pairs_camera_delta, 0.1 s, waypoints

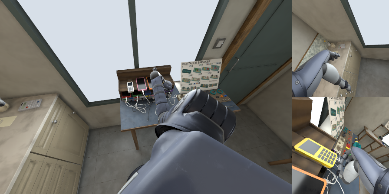R 171 -59 865, 3 57 82, 99 -14 6, 0, tips 17 37 105, 19 54 108, 6 45 63, -10 43 56, -22 42 51. L -479 -10 319, 0 65 76, 79 46 -39, 96, tips 15 12 123, 21 -106 124, 4 -106 125, -13 -107 122, -28 -104 102. Base. Head -53 50. Camera 756, 0 -65 -76

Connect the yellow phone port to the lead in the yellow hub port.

R: position x=-2 y=-5 z=+3 rotation rx=+0.1 ry=-0.1 rz=-0.1 grip=+1 thumb thumb_x=+2 thumb_y=+14 thumb_z=-9 index index_x=+3 index_y=-15 index_z=-10 middle middle_x=+0 middle_y=+0 middle_z=+0 ring ring_x=+0 ring_y=-1 ring_z=+0 little little_x=+1 little_y=-1 little_z=+1 | L: position x=+0 y=+0 z=+1 | base forward=+0 left=+0 turn_left=+0.0 | head pan=+0.4 tilt=-0.1
